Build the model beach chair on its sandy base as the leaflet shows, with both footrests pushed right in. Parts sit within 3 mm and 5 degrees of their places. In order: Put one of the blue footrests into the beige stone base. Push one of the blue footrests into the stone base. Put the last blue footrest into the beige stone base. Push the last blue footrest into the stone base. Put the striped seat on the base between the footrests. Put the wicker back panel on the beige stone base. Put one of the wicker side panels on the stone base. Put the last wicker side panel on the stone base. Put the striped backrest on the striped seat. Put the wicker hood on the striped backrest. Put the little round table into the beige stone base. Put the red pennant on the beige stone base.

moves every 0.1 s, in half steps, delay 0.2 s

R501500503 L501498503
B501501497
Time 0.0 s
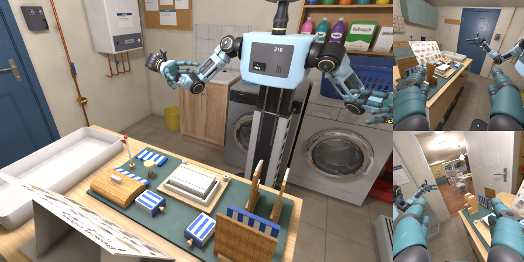C530 R489557462568507427428527435111t519434631i519566631m481566631r481434631e499593547 L637569411401507512511485598112t519566631i519434631m481434631r481566631e689593476

B504504488
B509507475
B514510462
B518513450
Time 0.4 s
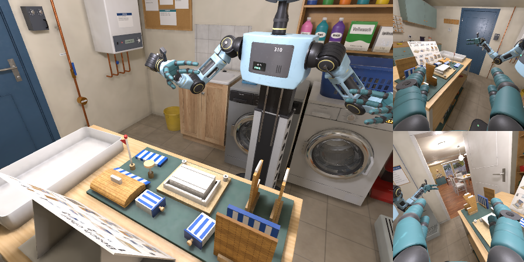C530 R487557464566507425426527438111t519434631i519566631m481566631r481434631e500593549 L633569409401507515514486598112t519566631i519434631m481434631r481566631e687593471

B522516440
B525519432
B527520425
B529521421
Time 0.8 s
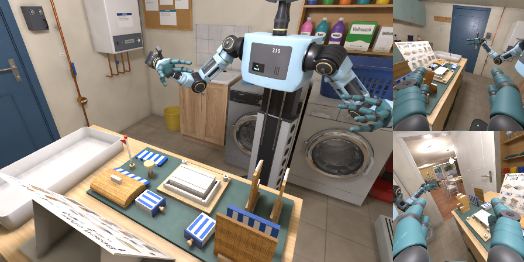C530 R478558473553507415417527451111t519434631i519566631m481566631r481434631e504593555 L613569395405507531530485594112t519566631i519434631m481434631r481566631e676593448

B530521419
B530521419
B529520421
R501498504 B527519426
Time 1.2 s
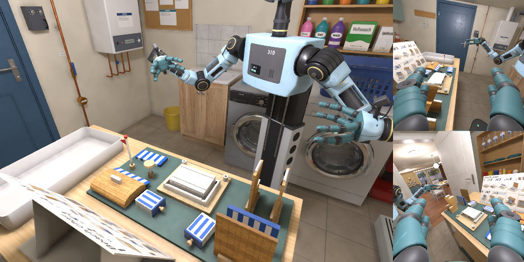C530 R467558488532507406408527471111t519434631i519566631m481566631r481434631e511593562 L581569381415507552550485585112t519566631i519434631m481434631r481566631e654593419

B524518433
B521516442
B518513452
B513510463
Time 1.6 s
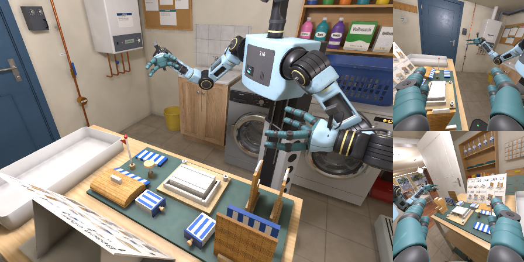C530 R461558503513507401404527489111t519434631i519566631m481566631r481434631e519593567 L551569376426507567566485574112t519566631i519434631m481434631r481566631e631593399

B508507476
B504503489
L505498504
hold
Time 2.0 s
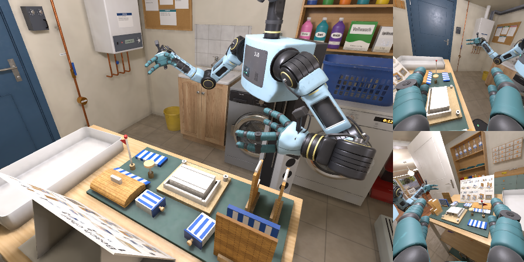C530 R459558509505507400404527497111t519434631i519566631m481566631r481434631e522593569 L539569375432507573571485568112t519566631i519434631m481434631r481566631e621593392

hold
hold
hold
hold
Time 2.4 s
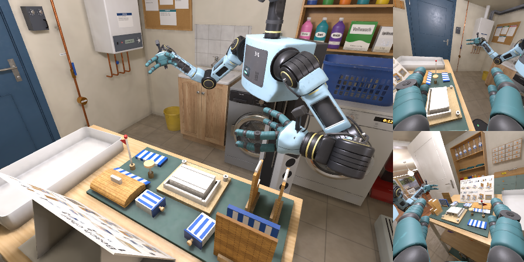C530 R459557510506507400404527497111t519434631i519566631m481566631r481434631e521593569 L540569376432507573571485569112t519566631i519434631m481434631r481566631e621593392

hold
hold
R510502508508502503500 L485510501494500494500t500489500i500511500m500511500r500489500
R518506515516504503500 L464524500488498487500t500488500i500512500m500512500r500488500
R529512525527508507500 L439540498477498479500t500489500i500511500m500511500r500489500
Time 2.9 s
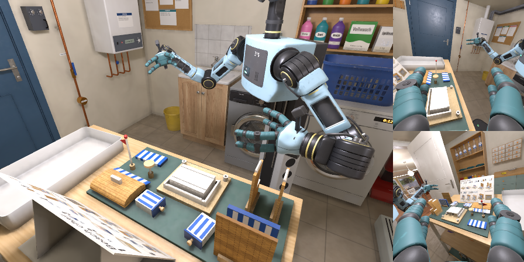C530 R459558510505508400404527497111t519434631i519566631m481566631r481434631e522593569 L539570376432508573571485569111t519563631i519436631m481436631r481564631e621592392

R538516532533510509500 L423552497471496473500t500490500i500511500m500511500r500489500
R543518536537512511500 L412560497468496470500t500497501i500505501m500505501r500495501
R544518537538512511500 L408562498465494467500t500489501i500518501m500518501r500482501
R543518536541512510500 L406564497465494467500t500499500i500500499m500500499r500500499e469452432
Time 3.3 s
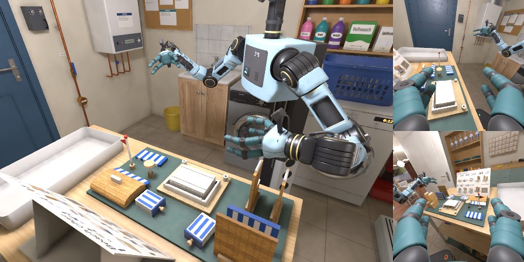C530 R464560514499524403403522506111t519434631i519566631m481566631r481434631e526592576 L528577375433526570569485571084t519550632i519450632m481450632r481550632e618589385

R543520534541510510500 L406564497465494467500t500492500i500512500m500512500r500488500
R543520534541510510500 L406564497465494467500t500503499i500498499m500498499r500503499
R545520535541510510500 L404564496464494469500t500495499i500510499m500510499r500490499
R544518537541512510500 L404564496462494468500t500503499i500494499m500494499r500506499
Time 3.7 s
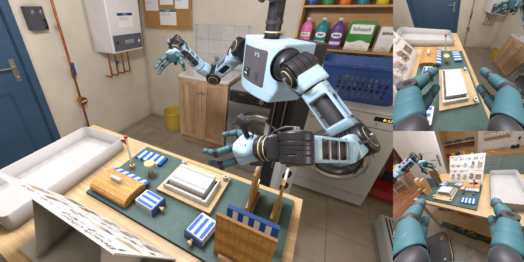C530 R470564519491544411402514517111t519434631i519566631m481566631r481434631e532589584 L513588375439549562565486575069t519544632i519459632m481459632r481541632e612581374

R543518534539510509500 L405562499464494469500
R536516530533508509500 L412558497466494471500
R528512522525506507500 L422554492469494474500r500503500e415430458
R520508515518504504500 L428552488471492475500e406488484
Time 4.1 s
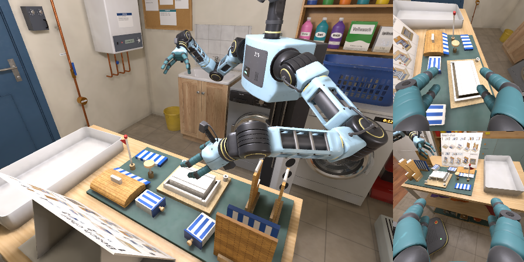C530 R477567525482562423403504525111t519434631i519566631m481566631r481434631e537587590 L497599375449570550562489578076t519546631i519454631m481454631r481546631e600567362

L421556490469492474500e387544509
L411558494466494471500e366562526
L403562500464496469500
R501500503 L399564503464496469500
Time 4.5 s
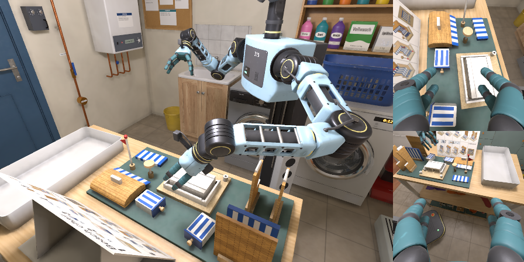C530 R479569527480567429404500527111t519434631i519566631m481566631r481434631e539585591 L485609372460584537558492581078t519547631i519453631m481453631r481547631e583569362

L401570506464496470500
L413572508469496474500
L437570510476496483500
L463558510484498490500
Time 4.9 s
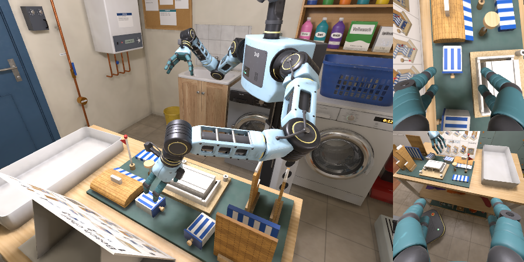C530 R479569527480567429404500527111t519434631i519566631m481566631r481434631e539585591 L470621372475594521556497583078t519547631i519453631m481453631r481547631e560575370

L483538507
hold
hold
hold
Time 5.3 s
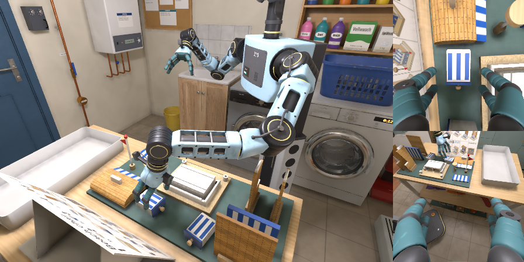C530 R479569527480567429404500527111t519434631i519566631m481566631r481434631e539586591 L465628373479597515556500583078t519547631i519453631m481453631r481547631e553576374

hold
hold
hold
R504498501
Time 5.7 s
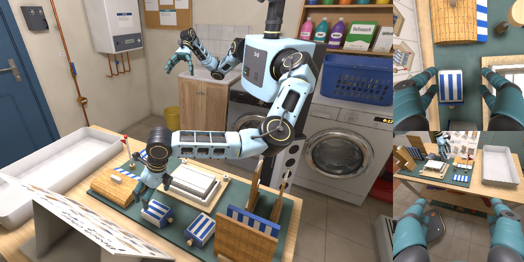C530 R479569527480567428404500527111t519434631i519566631m481566631r481434631e539586591 L465629373479597514556500583078t519547631i519453631m481453631r481547631e553576375

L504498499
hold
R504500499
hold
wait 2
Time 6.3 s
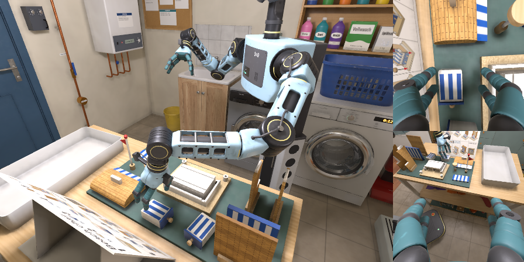C530 R479569527480567429404500527111t519434631i519566631m481566631r481434631e539586591 L465628373478597514556500583078t519547631i519453631m481453631r481547631e553576374

L515502488504498506500
L527504471508496513500
L544508452514496522500
L555510439518496527500
L554508441516496527500
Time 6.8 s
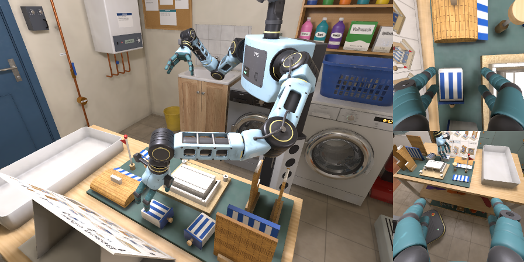C530 R479569527480567428404500527111t519434631i519566631m481566631r481434631e539586591 L467629371475595516554500584078t519547631i519453631m481453631r481547631e559577372

L545506450514496522500
L528502469507496515500
hold
L506500496
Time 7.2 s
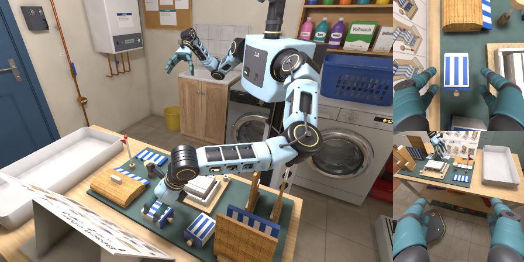C530 R480569527480567428404500527111t519434631i519566631m481566631r481434631e539586591 L474630362462589523553500585078t519547631i519453631m481453631r481547631e571577367

hold
hold
hold
L496512505503500499500
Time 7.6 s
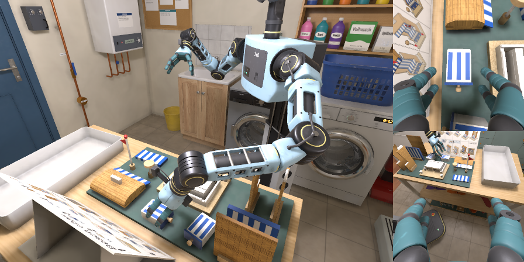C530 R479569527480567429404500527111t519434631i519566631m481566631r481434631e539586591 L475631361459588524552501585078t519547631i519453631m481453631r481547631e572577367

L490526509
L483542513
L480550514
L482546515
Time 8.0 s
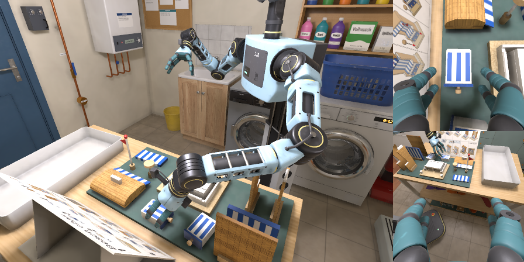C530 R479569527480567429404500527111t519434631i519566631m481566631r481434631e539586591 L474634362460588525552499586078t519547631i519453631m481453631r481547631e570578368

L485534512
L493520508
hold
hold
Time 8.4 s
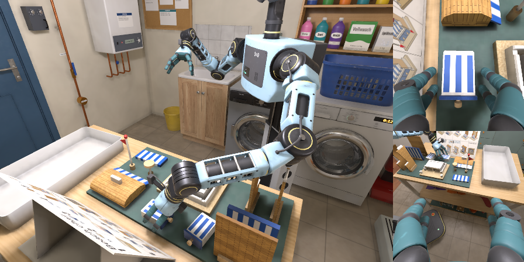C530 R479569527480567429404500527111t519434631i519566631m481566631r481434631e539586591 L471640364460588525552499585078t519547631i519453631m481453631r481547631e566581371

L502500501
L502498501500502500500
hold
hold
hold
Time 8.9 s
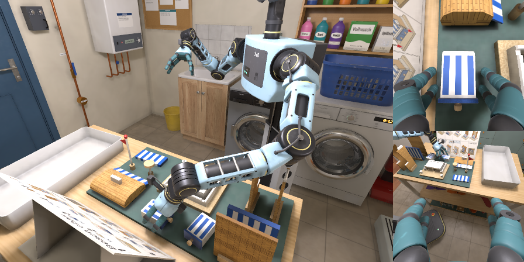C530 R479569527480567429404500527111t519434631i519566631m481566631r481434631e539586591 L471641364460588525552499585078t519547631i519453631m481453631r481547631e566581371

Lt500488500i500512500m500512500r500489500
hold
Lt500488500i500512500m500512500r500489500
L502500501t500495500i500505500m500505500r500496500
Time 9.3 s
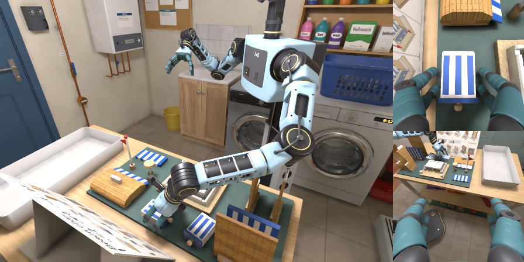C530 R479569527480567429404500527111t519434631i519566631m481566631r481434631e539586591 L471641364460588525553499585061t519538631i519460631m481460631r481540631e566581371

Lt500500499i500501500m500505500r500495500
Lt500499500i500502500m500502500r500498500
Lt500489499i500516498m500515498r500485498
Lt500480496i500529493m500529493r500472493
Lt500475493i500538487m500538487r500463487
Lt500478494i500535489m500534489r500468489
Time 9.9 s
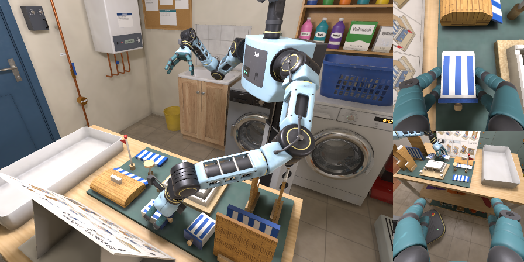C530 R479569527480567428404500527111t519434631i519566631m481566631r481434631e539586591 L471641364460588525553500585053t519534631i519465631m481465631r481534631e566581371

Lt500481495i500531491m500531491r500472491
Lt500483496i500528492m500528493r500475493
Lt500484497i500526493m500526494r500477494
Lt500485497i500525494m500525494r500478494
Lt500486497i500524494m500524495r500479495
Lm500523495
L502496501r500479495
L502476501
L503452503500498500500e509492493
L506418513500488500500
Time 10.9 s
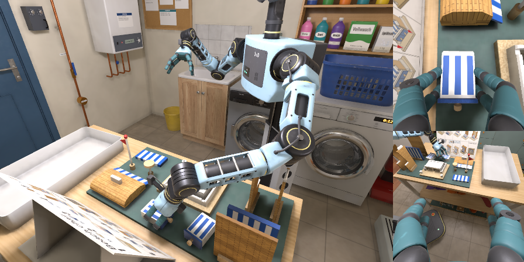C530 R479569527480567429404500527111t519434631i519566631m481566631r481434631e539586591 L471640364460588525553499585052t519533631i519465631m481465631r481533631e566580371

L513396524500478500500
L517384538502466501500
L520382545502458501500
L520384551502452501500
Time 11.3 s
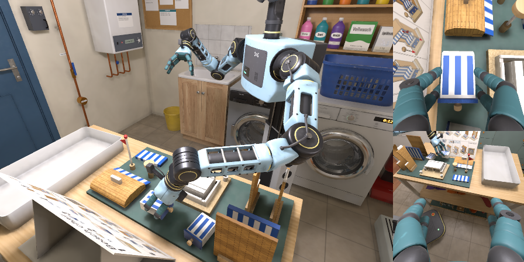C530 R479569527480567428404500527111t519434631i519566631m481566631r481434631e539586591 L472626366458588521544500590052t519533631i519465631m481465631r481533631e571577367

L520384551502450501500
L521384554502450501500
L522384552502450501500e494480494
L522386552501452498500
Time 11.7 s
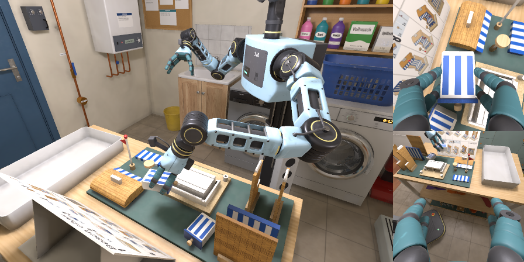C530 R479569527480567429404500527111t519434631i519566631m481566631r481434631e539586591 L475608374454588509519500598052t519533631i519465631m481465631r481533631e576571363

L524390553501450498500
L530408555500450500500
L537430559500450500500
L546464563502450501500
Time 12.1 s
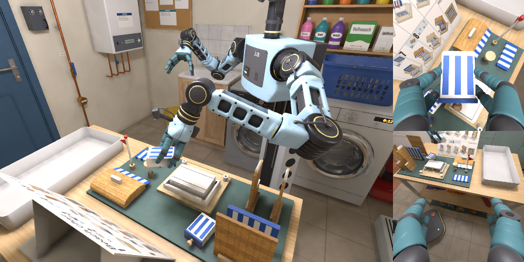C530 R479569527480567429404500527111t519434631i519566631m481566631r481434631e539586591 L478591382453588496492500600052t519533631i519465631m481465631r481533631e573569363

L557494566502450501500
L569528570500450500500
L576556573501452498500e503524510
L582574575501452498500e504520508
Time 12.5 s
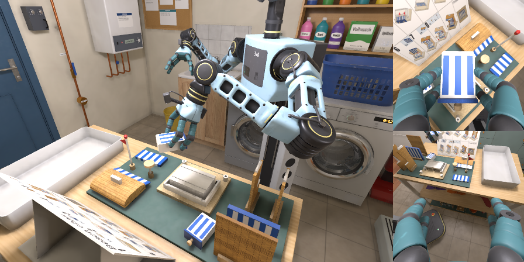C530 R479569527480567429404500527111t519434631i519566631m481566631r481434631e539586591 L487588392455588484465499594052t519533631i519465631m481465631r481533631e571570364

L586584574501452498500e501512504
L586588574501452498500e490508505
L586590574503454499500e480510510
R502498501 L586590574503454499500e469516517
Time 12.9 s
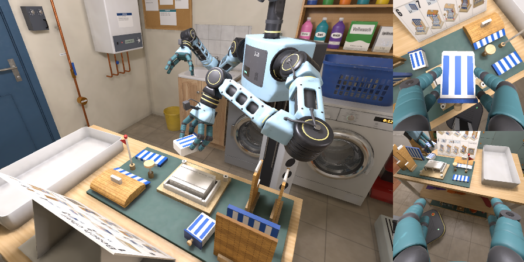C530 R479569527480567429404500527111t519434631i519566631m481566631r481434631e539586591 L499600403461588472441500581052t519533631i519465631m481465631r481533631e571572365

L586590574503454499500e461522522
L582590569501454498500e454524529
L575594560501458498500e454522529
L550594532501468498500e466508518
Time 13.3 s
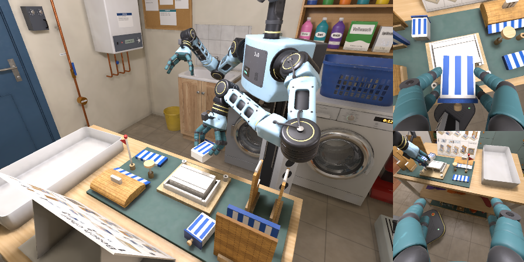C530 R479569527480567429404500527111t519434631i519566631m481566631r481434631e539585591 L513615415470588464423499563052t519533631i519465631m481465631r481533631e566575368

L525594507501480498500e480492504
L506578487e491482495
L496560480e499482491
L497534484502498501500
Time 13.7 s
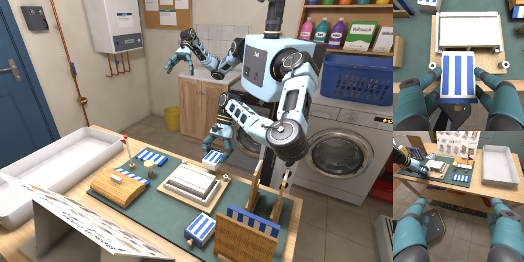C530 R479569527480567428404500527111t519434631i519566631m481566631r481434631e539585591 L519630418476588460414500552052t519533631i519465631m481465631r481533631e561576370

L499516491
hold
hold
hold
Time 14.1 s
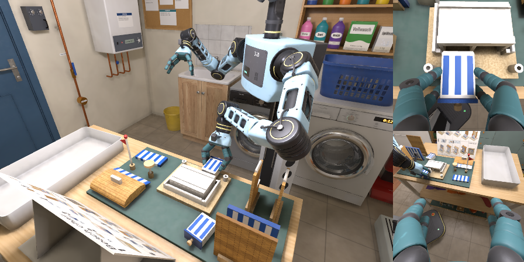C530 R479569527480567428404500527111t519434631i519566631m481566631r481434631e539585591 L518634416476588460414499551052t519533631i519465631m481465631r481533631e562575369

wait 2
L500506494
L496512488498500499500
L492514480
L488508475
L486504472
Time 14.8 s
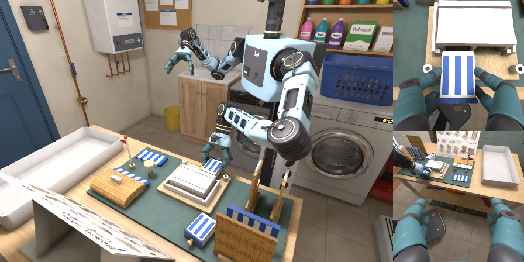C530 R479569527480567428404500527111t519434631i519566631m481566631r481434631e539585591 L518635415476588460414500551052t519533631i519465631m481465631r481533631e562574369

L485500471
L488500475
L490498480
hold
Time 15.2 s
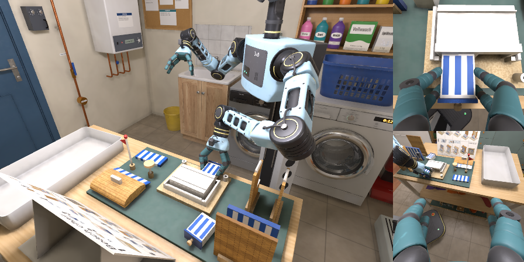C530 R479569527480567428404500527111t519434631i519566631m481566631r481434631e539585591 L515636411476588459414500551052t519533631i519465631m481465631r481533631e564572367

hold
hold
hold
Lt500489498i500519496m500518496r500484497
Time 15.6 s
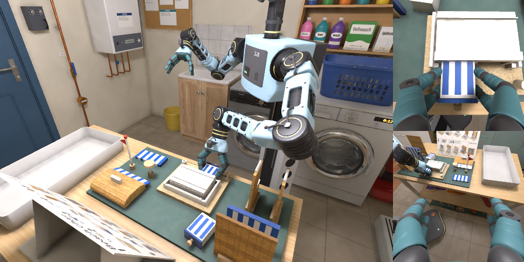C530 R479569527480567428404500527111t519434631i519566631m481566631r481434631e539585591 L514636409476588459414500551053t519534630i519464631m481464631r481534631e565572367

Lt500496499i500506499m500506499r500494499
Lt500501500i500499500m500499500r500501500
Lt500503500i500497500m500497500r500503500
Lt500505500i500495500m500495500r500505500
L503500499t500508500i500493500m500493500r500508500
Lt500506500i500496500m500496500r500506500
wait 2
